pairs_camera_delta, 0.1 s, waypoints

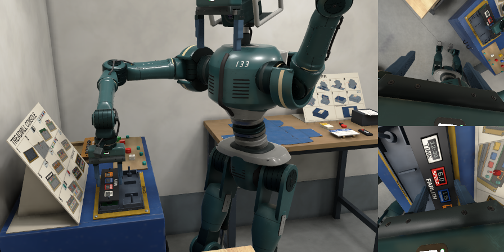R -256 178 1210, 1 95 30, -98 7 -17, 58. L 74 -207 955, 2 96 30, -72 -19 67, 110. Base. Camera 1472, -2 -96 -30

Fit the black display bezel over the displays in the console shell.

R: position x=+0 y=+0 z=+0 rotation rx=-0.8 ry=-0.3 rz=-0.5 grip=-4 | L: position x=+0 y=+0 z=+0 | base forward=+0 left=+0 turn_left=+0.0
